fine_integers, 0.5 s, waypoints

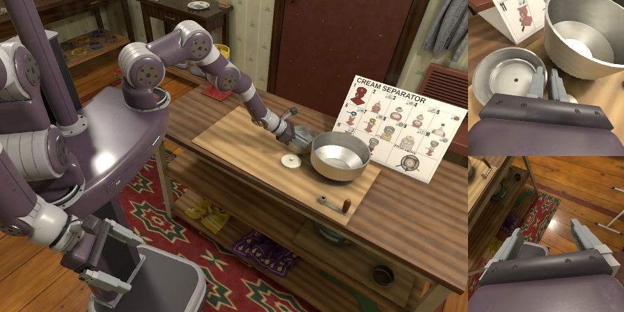R 268 -252 309, 64 24 -73, 35 -94 0, 94. L 497 559 71, 79 27 -56, 32 -95 0, 15. Base. Camera 591 -501 933, -26 69 -68, 93 36 1
26805,-25220,30902,-27605,-5034,-10884,9400,49723,55905,7096,-26087,-4303,-13918,1545,0,0,0

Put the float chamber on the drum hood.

26813,-25196,30903,-27608,-5039,-10896,9400,49709,55905,7124,-26034,-4258,-13912,45,-5,8,2
